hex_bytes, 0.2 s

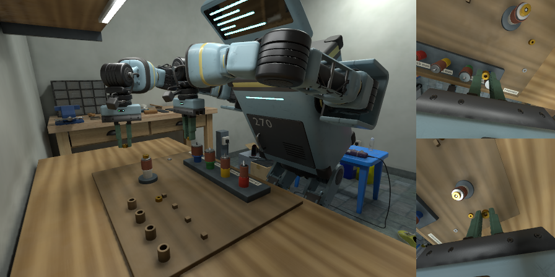R -270 179 649, -2 100 -1, -93 -2 -36, 17. L -65 166 678, -1 100 1, -65 -1 76, 17. Base. Camera 308, -1 25 97, 100 3 0

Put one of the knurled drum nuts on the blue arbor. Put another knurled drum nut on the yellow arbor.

82B64C7C881680334AEA17996647CC81180B63EE92800800800
